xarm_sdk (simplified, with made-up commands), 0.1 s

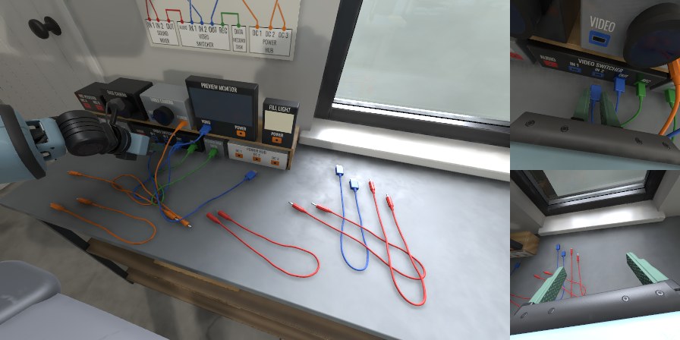R 505 -343 263, 69 11 -71, 15 -99 -1, 110. L 600 452 39, 70 0 -71, 0 -100 0, 19. Base. Head 17 46. Camera 231 24 432, 67 21 -72, 29 -96 0
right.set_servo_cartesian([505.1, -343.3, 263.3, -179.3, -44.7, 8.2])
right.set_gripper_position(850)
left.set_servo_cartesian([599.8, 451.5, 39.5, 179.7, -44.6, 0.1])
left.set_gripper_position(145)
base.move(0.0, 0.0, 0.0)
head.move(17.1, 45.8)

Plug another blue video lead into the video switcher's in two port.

right.set_servo_cartesian([505.0, -343.3, 263.7, -179.3, -44.7, 8.2])
left.set_servo_cartesian([605.4, 450.1, 30.5, 179.8, -44.5, 0.2])
left.set_gripper_position(0)
